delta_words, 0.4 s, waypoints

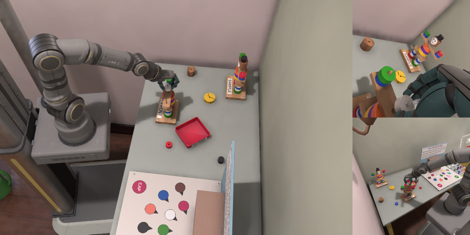R -42 1023 851, 2 100 1, 92 -2 39, 22, tips 12 21 105, 18 55 105, 3 56 105. Base. Camera 1961, -1 83 56, 100 1 0

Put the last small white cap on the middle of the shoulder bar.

R down 23 near 1 tipaway 0 close 3t500500500 B500501500
